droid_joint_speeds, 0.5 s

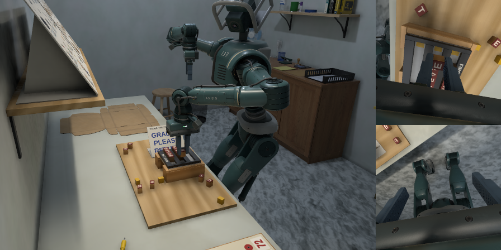R joints 105 24 -74 125 -66 99 -75, 272 -50 289, 0 0 -100, 0 -100 0, 110. L joints 66 93 -74 120 87 -83 -44, 328 422 117, 0 1 -100, 95 32 0, 19. Torso joints 384. Base. Camera 386 1398 628, -7 -92 -39, -100 7 1

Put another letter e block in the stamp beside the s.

[0.00, 0.00, 0.00, 0.00, 0.00, 0.00, 0.00, 0.00, -0.05, -0.01, -0.04, 0.00, -0.03, 0.08, -0.02, 0.92, 0.000, 0.000, 0.000, 0.000]
